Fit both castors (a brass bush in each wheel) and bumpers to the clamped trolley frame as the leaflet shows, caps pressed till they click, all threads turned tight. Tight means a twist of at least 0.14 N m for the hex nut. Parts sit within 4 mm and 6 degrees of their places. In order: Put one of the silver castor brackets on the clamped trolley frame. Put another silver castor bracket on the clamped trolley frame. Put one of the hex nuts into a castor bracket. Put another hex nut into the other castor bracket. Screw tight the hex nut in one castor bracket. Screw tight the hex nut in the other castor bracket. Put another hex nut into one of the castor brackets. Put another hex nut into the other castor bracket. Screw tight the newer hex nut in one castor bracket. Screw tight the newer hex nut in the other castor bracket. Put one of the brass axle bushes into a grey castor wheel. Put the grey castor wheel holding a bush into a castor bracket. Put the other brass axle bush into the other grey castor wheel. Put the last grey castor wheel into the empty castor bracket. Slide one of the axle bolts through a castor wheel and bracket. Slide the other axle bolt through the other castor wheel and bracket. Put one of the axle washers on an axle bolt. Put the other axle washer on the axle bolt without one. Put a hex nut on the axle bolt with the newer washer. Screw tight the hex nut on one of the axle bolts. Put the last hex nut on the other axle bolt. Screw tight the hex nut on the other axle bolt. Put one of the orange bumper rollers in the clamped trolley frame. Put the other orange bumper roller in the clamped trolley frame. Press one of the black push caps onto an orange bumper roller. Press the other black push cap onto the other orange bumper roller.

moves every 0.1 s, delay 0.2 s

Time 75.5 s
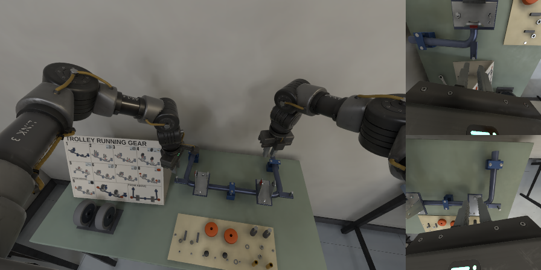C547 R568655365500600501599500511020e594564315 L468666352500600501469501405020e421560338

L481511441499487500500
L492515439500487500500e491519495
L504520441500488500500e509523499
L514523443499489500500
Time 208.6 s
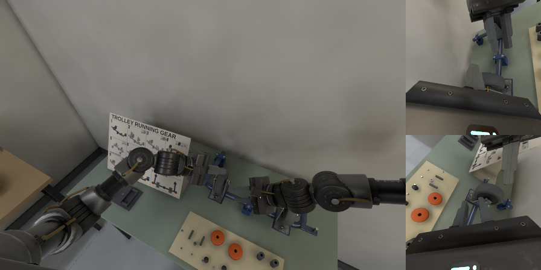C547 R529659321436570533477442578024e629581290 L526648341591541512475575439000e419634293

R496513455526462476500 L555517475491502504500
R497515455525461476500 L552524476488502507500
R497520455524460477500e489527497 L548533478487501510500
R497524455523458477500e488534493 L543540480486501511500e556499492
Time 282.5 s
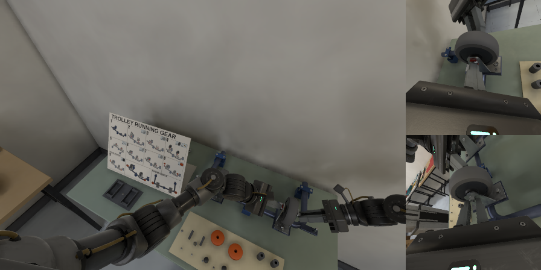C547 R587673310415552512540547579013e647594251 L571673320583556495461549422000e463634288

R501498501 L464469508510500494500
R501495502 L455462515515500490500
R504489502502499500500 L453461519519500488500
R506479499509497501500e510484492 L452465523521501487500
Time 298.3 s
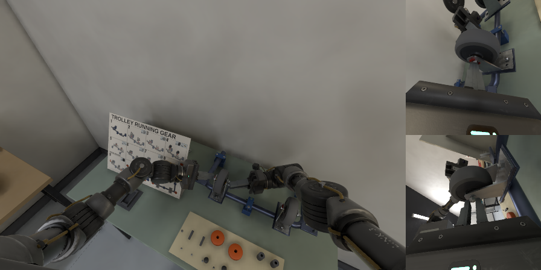C547 R527671340401501484501600500021e575615297 L512673352592537514474582449000e416635290

hold
R502501501506501498500e518494503
R502501500515501493500e541485504
R503502500526501487500
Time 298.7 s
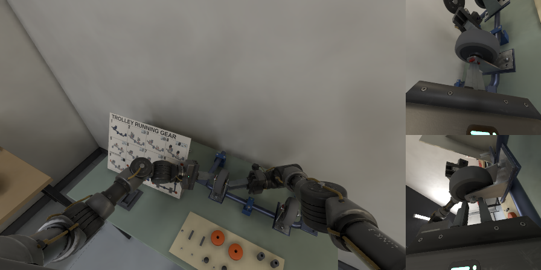C547 R527671340401501485501600500023e577615297 L512672352592537514475582449000e417635290

R503502498536500482500
R503502499542499479500
R504500500546498477500
R503500502546499476500e553497468
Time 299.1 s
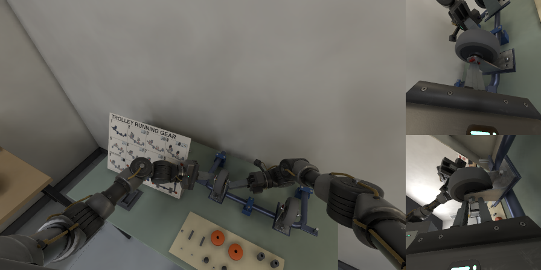C547 R526673339403523491518591536023e601610293 L512673351592537514475582449000e416635290

R503500503546500477500
R502500503546501478500
R503500503546501478500
R502500502546501477500
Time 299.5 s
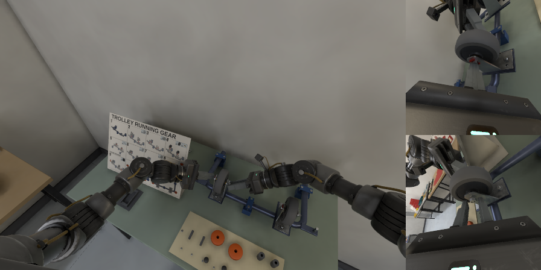C547 R527673341415552513540544581023e618609281 L512672352592537514475582449000e416635290

R502499502546500477500e510512475
R502499501546500478500
R502499502546501478500
R502500501546501478500e487531471
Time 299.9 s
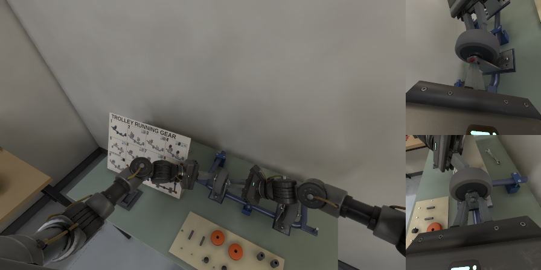C547 R528673342432556548543476587023e623614272 L512672352592537514474582449000e416635290

R501499501546501477500
R502498501546501477500
R501498501547501477500
R502498500543501480500
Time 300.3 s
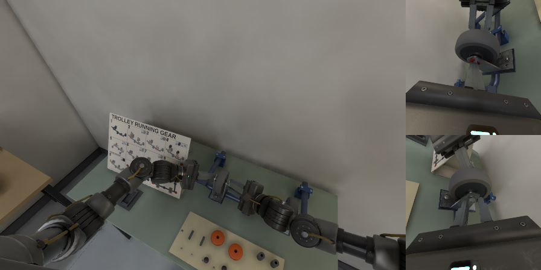C547 R528672343446535577526421555023e616625261 L512672352592537514474582449000e416635290

R501498499536501483500
R501498499524501489500
R500499499512500494500
hold
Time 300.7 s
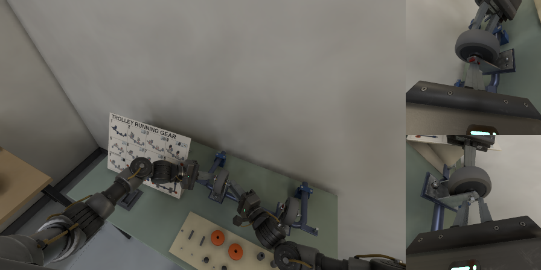C547 R529671343452504588502400506023e606634257 L512672352592537514474582449000e417635290

hold
hold
hold
R501500500500500501477
hold
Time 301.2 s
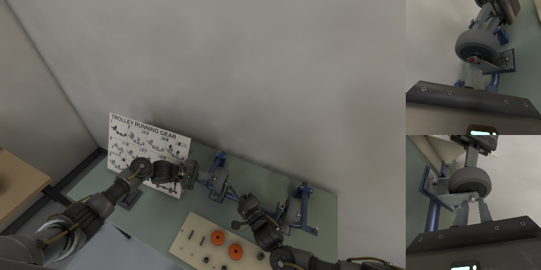C547 R529671343452500588499400500023e605634256 L512672352592537514475582449000e416635290

hold
hold
hold
hold
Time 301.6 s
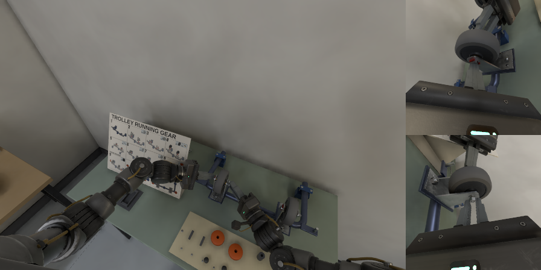C547 R529671343452500588500400500012e605634256 L512672352592537514475582449000e416635290

R500499500498500501500
R500500500490500505500e508494504
R500500500481500510500
R500501500469500516500
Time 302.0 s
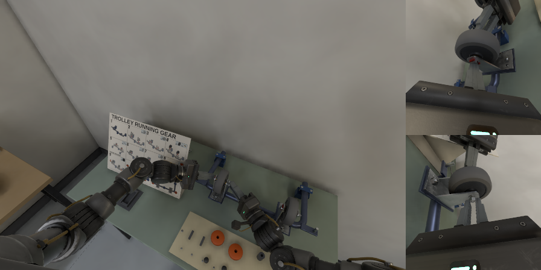C547 R529671343452503588502400505012e606634257 L512672352592537514475582449000e416635290

R499502500460500521500
R499502499455500523500e531470520
R499501499455499523500
R499501499455499523500
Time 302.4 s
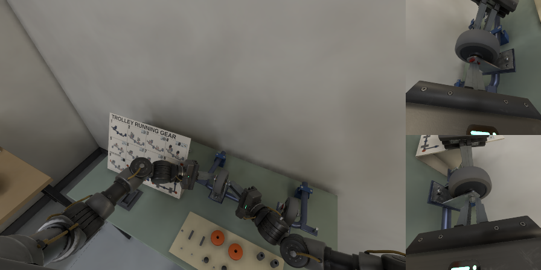C547 R529672343448532579526418550012e616626261 L512672352592537514475582449000e416635290

R498501498455499523500
R498500498454499523500
R498500497454499523500e500476530
R498500497454499523500
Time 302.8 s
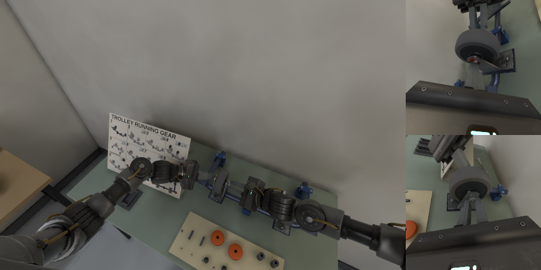C547 R528673342434554551543472586012e623614271 L512672352592537514475582449000e416635290

R498499497454500523500
R498498497454500523500
R498498497453499523500
R498498497454499523500
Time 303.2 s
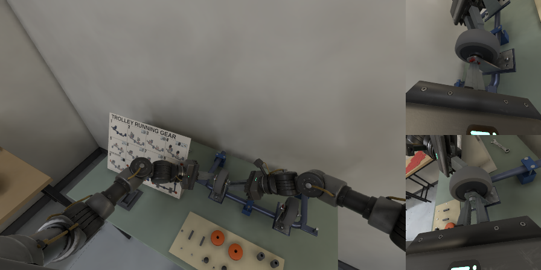C547 R528673340416552517541540582012e618609281 L512672352592537514475582449000e416635290

R498498497454500523500
R498498498454501523500e441500534
R499497499455501523500e435505526
R500497500463500519500e438513513
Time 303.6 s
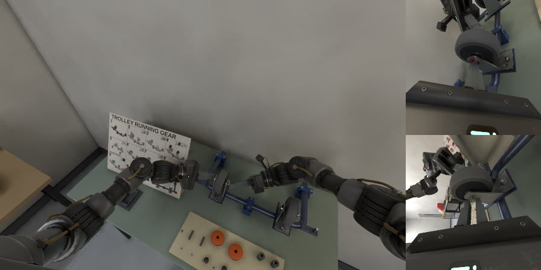C547 R527672340404525491520590540012e600609294 L512672352592537514474582449000e416635290

R500497500472499514500
R500498499484499509500
R500499499494500504511
hold
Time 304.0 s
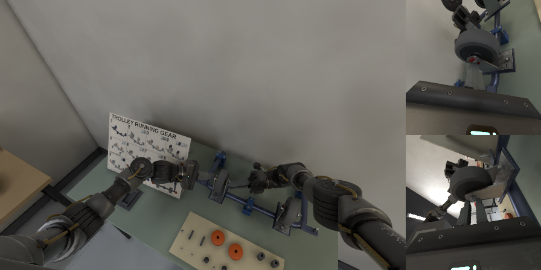C547 R528671340401501485501600501012e579615296 L512672351592537514475582449000e417635290

hold
R500500499
R500500500502500500500
R500501501509501496500
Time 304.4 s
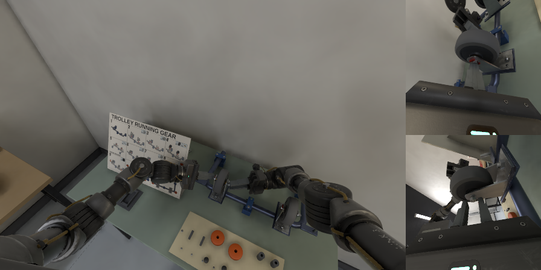C547 R527671340401499485499600500023e578615296 L512672352592537514475582449000e416635290

R500502500519501490500
R501502499530500484500e560480499
R502502498539499480500
R503501500544499478500
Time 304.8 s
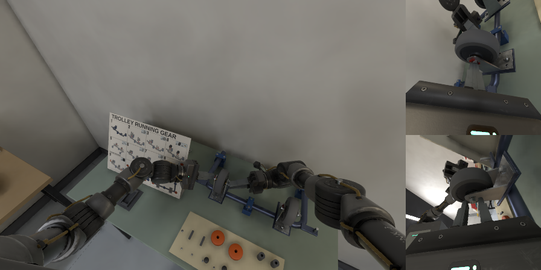C547 R527672340402513488511597522023e590610297 L512672351592537514475582449000e417635290

R504500501546499477500e560496468
R503500502546500477500e549495470
R502500503547501477500
R502501503546501477500
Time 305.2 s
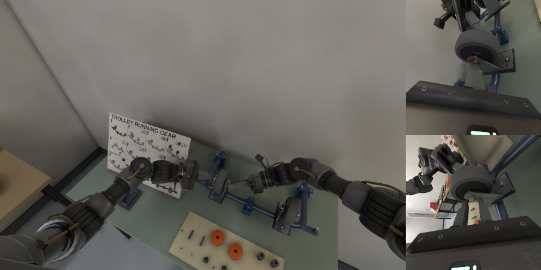C547 R527673340411545505534561571023e613609286 L512672352592537514474582449000e416635290

R503500503546501477500
R502499502546501478500
R502499502546501478500e508516473
R502499501546501478500
